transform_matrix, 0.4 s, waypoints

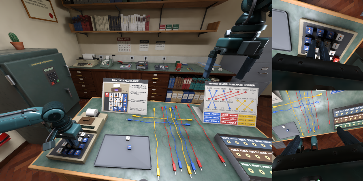R 463 -295 1197, 0 0 -100, 0 -100 0, 110. L 348 324 874, 1 0 -100, 4 100 0, 13. Base. Camera 119 6 1320, 86 6 -51, 7 -100 0
right matrix: 1.000 -0.001 0.000 0.463 -0.001 -1.000 0.001 -0.295 0.000 -0.001 -1.000 1.197; gripper: 0.110
left matrix: -0.999 0.036 0.006 0.348 0.036 0.999 -0.005 0.324 -0.007 -0.005 -1.000 0.874; gripper: 0.013
base: 0.000 0.000 0.000

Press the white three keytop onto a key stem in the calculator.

right matrix: 1.000 -0.001 0.001 0.462 -0.001 -1.000 0.001 -0.295 0.001 -0.001 -1.000 1.197
left matrix: -0.999 0.037 0.007 0.349 0.037 0.999 -0.005 0.324 -0.008 -0.004 -1.000 0.862
